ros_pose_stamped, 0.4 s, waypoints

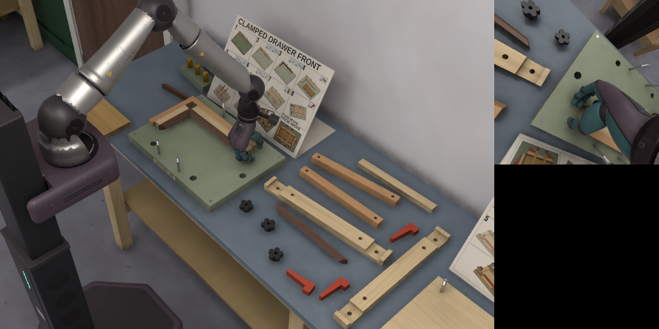R 567 -135 56, 48 0 -88, -88 0 -48, 27, tips 15 25 124, 24 68 125, 7 68 125, -10 40 66, -21 39 59. Base. Camera -385 -1201 1440, 46 53 -71, 75 -66 0
pose: {position: {x: 0.5668, y: -0.1352, z: 0.0556}, orientation: {x: -0.684, y: 0.686, z: -0.178, w: 0.176}}
gripper: {position: 0.0274}
thumb: {thumb_x: 0.0151, thumb_y: 0.0254, thumb_z: 0.1243}
index: {index_x: 0.0236, index_y: 0.0675, index_z: 0.1255}
middle: {middle_x: 0.0067, middle_y: 0.0680, middle_z: 0.1252}
ring: {ring_x: -0.0098, ring_y: 0.0398, ring_z: 0.0663}
little: {little_x: -0.0209, little_y: 0.0392, little_z: 0.0594}
base: {forward: 0.0000, left: 0.0000, turn_left: 0.000}

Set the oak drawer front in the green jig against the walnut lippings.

pose: {position: {x: 0.5509, y: -0.1141, z: 0.1006}, orientation: {x: -0.739, y: 0.631, z: -0.156, w: 0.180}}
gripper: {position: 0.0734}
thumb: {thumb_x: 0.0151, thumb_y: 0.0024, thumb_z: 0.1243}
index: {index_x: 0.0236, index_y: 0.0915, index_z: 0.1255}
middle: {middle_x: 0.0067, middle_y: 0.0910, middle_z: 0.1252}
little: {little_x: -0.0213, little_y: 0.0392, little_z: 0.0587}
base: {forward: -0.0007, left: 0.0001, turn_left: -0.001}
